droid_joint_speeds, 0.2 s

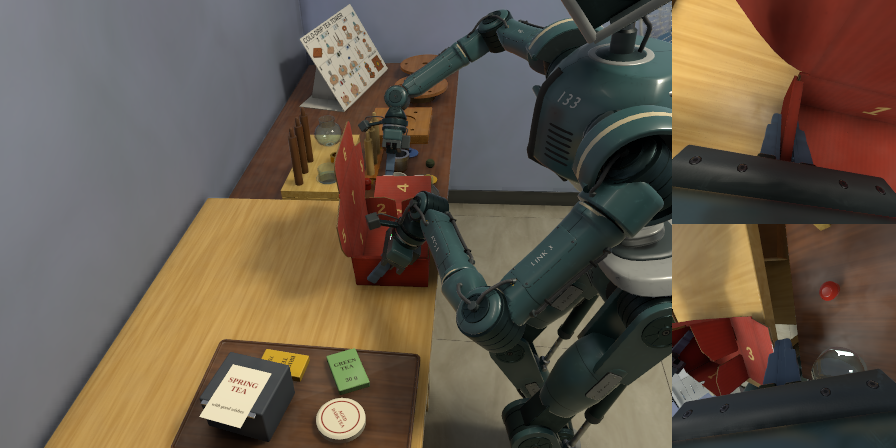R joints 77 76 -107 87 129 -51 -7, 433 -372 37, 15 55 -82, -3 -83 -56, 0. L joints 48 20 -78 105 18 -84 73, 468 14 30, 57 -7 -82, -10 -99 1, 9. Torso joints 405. Base. Camera 403 1023 878, 11 -81 -57, -99 -6 -10

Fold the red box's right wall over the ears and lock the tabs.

[0.30, 0.21, 0.10, 0.56, -0.50, 0.00, 0.65, 0.91, 0.00, -0.01, 0.00, 0.00, 0.00, -0.01, 0.00, 0.93, 0.000, 0.000, 0.000, 0.00]
